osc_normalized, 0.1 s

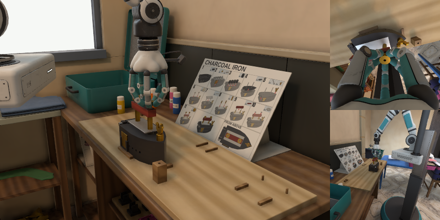R 442 121 194, 0 0 -100, -71 -70 0, 22, tips 0 -19 146, 17 -6 146, 11 15 146, -11 16 146, -18 -5 147. Base. Camera 398 -746 428, 10 95 -29, 99 -10 -1

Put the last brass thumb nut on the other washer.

[-0.006, 0.000, 0.005, 0.001, -0.001, -0.098, 0.90, 0.000, 0.000, 0.000, 0.000, 0.000, 0.000, 0.000, 0.000, 0.000, 0.000, 0.000, 0.000, 0.000, 0.000, 0.000, 0.000, 0.000, 0.000]
